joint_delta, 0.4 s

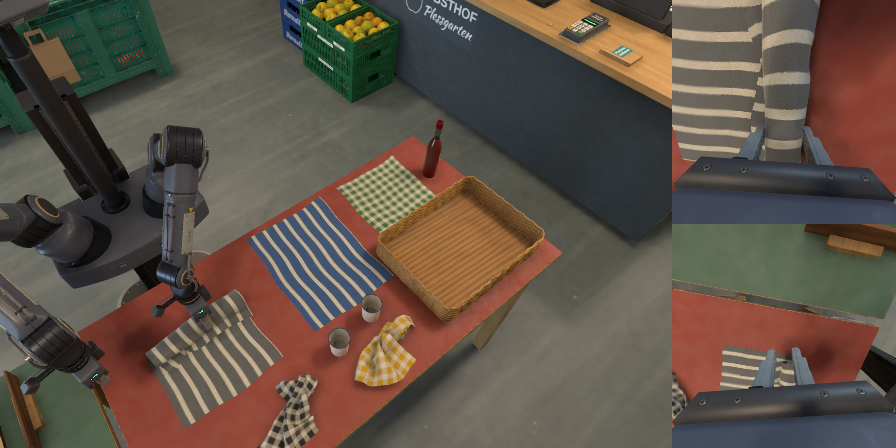R joints 3 33 6 90 -27 61 91, 508 -236 171, 0 0 -100, -97 -25 0, 22. L joints -20 53 3 103 -48 34 -27, 457 29 40, 13 1 -99, -99 0 -13, 50. Torso joints 537. Base. Camera 1118 1 1216, -47 36 -80, 62 78 -1

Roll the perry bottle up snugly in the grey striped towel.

R500500500501500500500500 L588540593407618667358491 B500500500
